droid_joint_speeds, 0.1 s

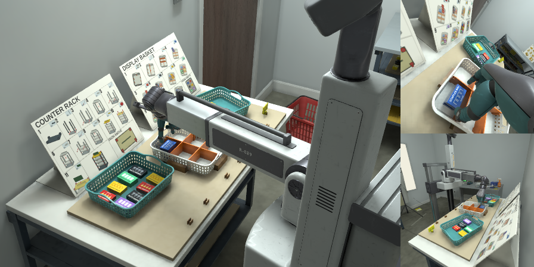R joints 4 86 164 -31 -78 78, 723 -134 108, -2 9 -100, 20 -97 -9, 37, tips 15 8 123, 14 87 122, 7 32 70, -8 29 65, -17 31 57. Torso joints 704. Base. Camera -341 934 1139, 53 -63 -56, -76 -65 1

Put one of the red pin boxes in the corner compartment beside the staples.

[-0.21, 0.09, -0.055, -0.01, -0.19, 0.14, 0.61, 0.001, 0.013, -0.010, 0.000, 0.000, 0.000, -0.005, 0.010, 0.022, 0.000, 0.000, 0.010, 0.000, 0.000, 0.022, 0.000, 0.000, 0.000, 0.00]
